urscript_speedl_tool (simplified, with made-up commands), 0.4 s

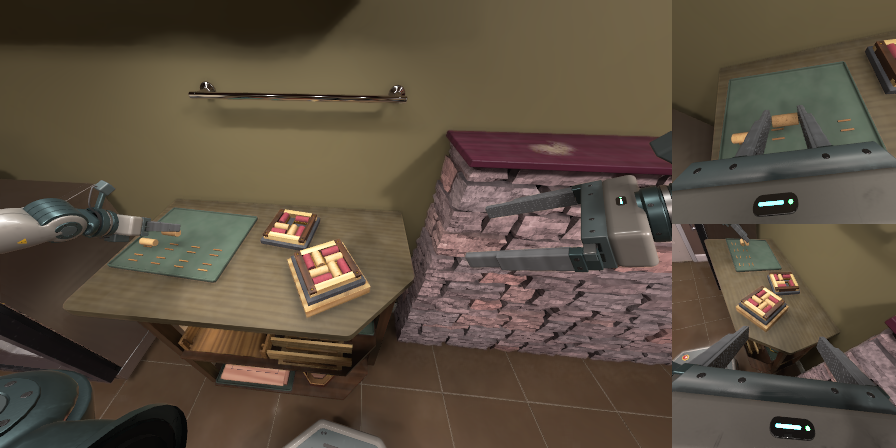R 264 270 285, -58 65 50, 60 -8 80, 128. L -533 472 527, 12 70 71, 99 0 -16, 50. Base. Camera 1368, 0 66 75, 100 0 0

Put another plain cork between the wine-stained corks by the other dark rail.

right: speedl(in_tool([0.000, 0.001, 0.000, 0.00, 0.00, 0.00]), a=5)
right: rq_move(0)
left: speedl(in_tool([0.065, 0.218, 0.059, -0.03, -0.01, 0.03]), a=5)
left: rq_move(176)
set_base([0.000, 0.000, 0.000])
